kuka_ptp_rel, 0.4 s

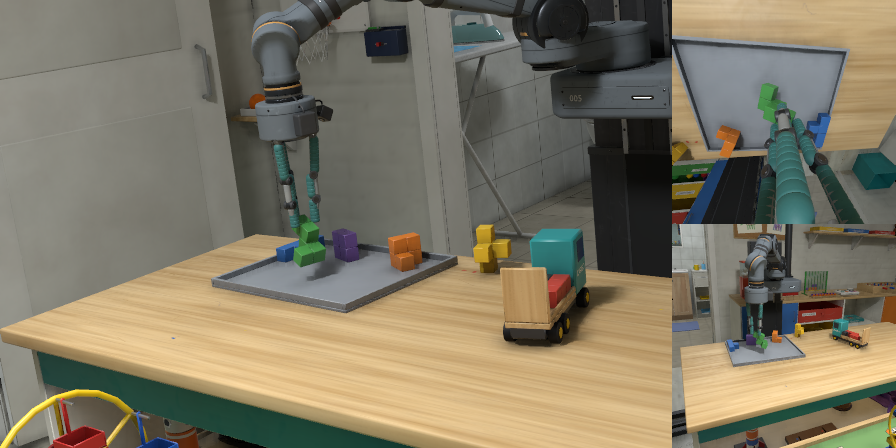R joints 11 21 60 59 -21 73 -95, 624 -292 109, -1 0 -100, 67 -74 -1, 29. Torso joints 772. Base. Camera 1923 1021 533, -70 -67 -23, -66 74 -12

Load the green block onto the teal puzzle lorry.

PTP_REL {A1 0.35, A2 -0.21, A3 0.32, A4 -0.53, A5 0.01, A6 0.33, A7 -0.31}
GRIP(20.1)
SET_base({forward 0.0, left 102.6, turn_left 0.01})
